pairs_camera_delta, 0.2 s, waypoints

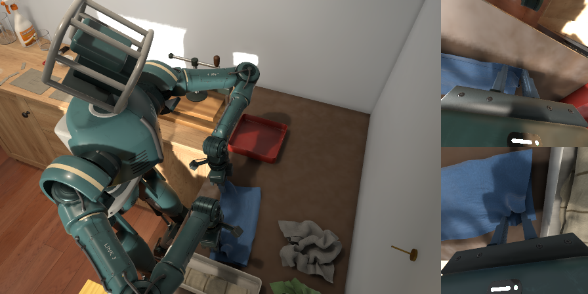R -12 308 1054, 13 67 73, -19 74 -65, 29. L 11 140 1207, 15 67 73, 19 -74 65, 29. Base. Camera 1017, 1 -66 -75

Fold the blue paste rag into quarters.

R: position x=-1 y=+1 z=-1 rotation rx=-0.1 ry=-0.1 rz=-0.1 grip=+12 | L: position x=+0 y=-2 z=+2 grip=+11 | base forward=+0 left=+0 turn_left=+0.0
